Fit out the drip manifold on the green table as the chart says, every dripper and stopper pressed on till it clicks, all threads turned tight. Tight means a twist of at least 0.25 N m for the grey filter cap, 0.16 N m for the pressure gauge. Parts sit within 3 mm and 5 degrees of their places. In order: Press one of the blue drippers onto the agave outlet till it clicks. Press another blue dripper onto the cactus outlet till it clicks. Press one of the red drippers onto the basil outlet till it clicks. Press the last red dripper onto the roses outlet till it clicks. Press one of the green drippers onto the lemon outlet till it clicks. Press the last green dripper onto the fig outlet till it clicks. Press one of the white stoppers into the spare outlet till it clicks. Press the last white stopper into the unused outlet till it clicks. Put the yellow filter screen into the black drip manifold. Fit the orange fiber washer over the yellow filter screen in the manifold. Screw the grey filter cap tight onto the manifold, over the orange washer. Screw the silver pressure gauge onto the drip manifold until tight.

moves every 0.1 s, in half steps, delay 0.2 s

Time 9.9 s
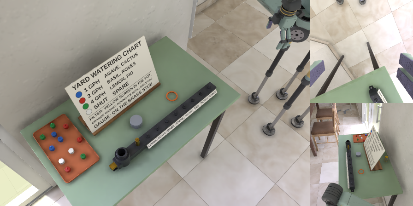C558 R634732484500600500522500402120e617715561

hold
R500494500
R500480500e500482500
R500464500e500464500
R500454500e500454500
R500452500e500454498
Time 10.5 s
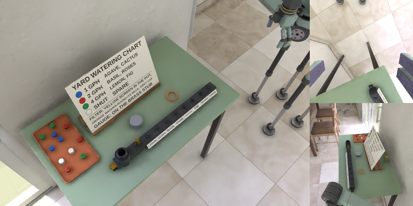C558 R634729484500600500522500402120e617713561

R500454500e500456498
R500464500e500462502
R500480500e499472504
hold
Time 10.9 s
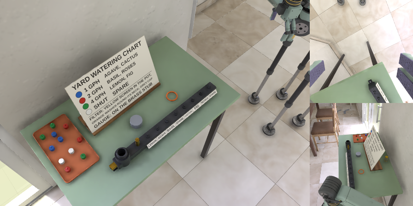C558 R634718484500600500522500402120e617703561

R500500500
hold
hold
hold
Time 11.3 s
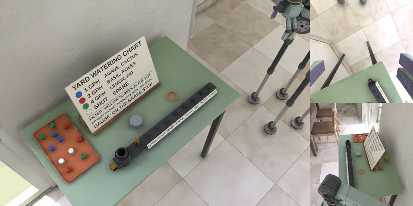C558 R634717484500600500522500402120e617699561

B501502500
B504506500
B508513500
B512519500
B515525500
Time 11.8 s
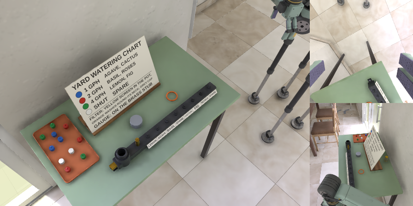C558 R633717483500600500522500402120e617699560

B518531499
B521534499
B523537499
B523538500
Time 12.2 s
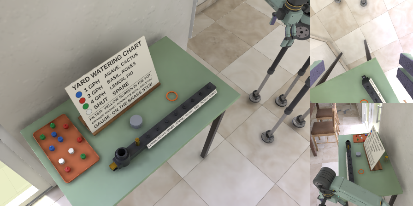C558 R629717471500600500522500402120e613699548

B524540500
B524540499
B523538499
B521534500
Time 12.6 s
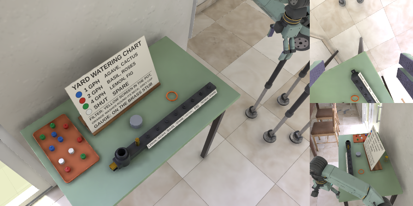C558 R623717453500600500522500402120e606699530

B518530500
B515525499
B512520499
B509514500
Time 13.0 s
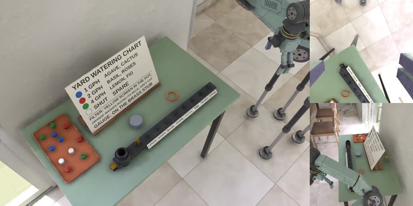C558 R617717435500600500521500402120e601699512

B505507500
B501503500
B501502499
B503504498
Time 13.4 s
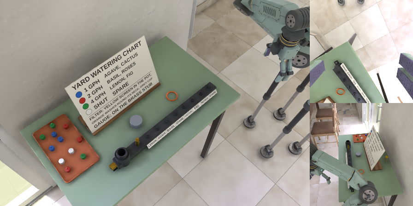C558 R614717428500600500521500402120e598699505

B505507497
B506510496
B508512494
B510514493
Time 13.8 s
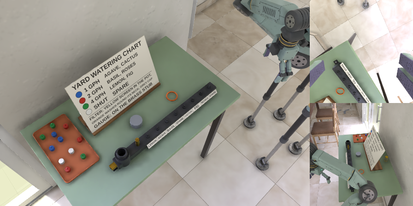C558 R613717427500600500521500402120e597699504

B512517492
B513519491
B514521490
B515522489
